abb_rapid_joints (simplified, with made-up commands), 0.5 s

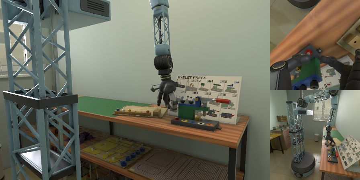R joints 9 74 -10 112 -18 -16 -46, 565 -190 83, 14 -11 -98, 61 79 0, 28, tips 0 -27 158, 30 124 157, 0 25 160, -30 122 160. Torso joints 892. Base. Camera -396 -732 332, 76 64 -12, 65 -76 -1
MoveAbsJ [8.8,73.7,-10.1,112.1,-18.2,-15.5,-45.5], v10, fine, tool0;
g_MoveTo 28.2;
Set_thumb [0.0,-26.8,158.1];
Set_index [30.3,124.4,157.0];
Set_middle [0.0,24.8,160.3];
Set_ring [-30.3,121.9,159.5];
Set_torso [892.3];
Set_base [0.0,0.0,0.0];

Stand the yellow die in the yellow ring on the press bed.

MoveAbsJ [-8.0,73.3,-9.9,116.9,-8.5,-18.0,-41.5], v300, fine, tool0;
g_MoveTo 30.9;
Set_thumb [0.0,-27.9,158.1];
Set_index [30.3,124.3,157.1];
Set_middle [0.0,25.7,160.2];
Set_ring [-30.3,125.4,156.3];
Set_base [-0.1,0.0,0.0];
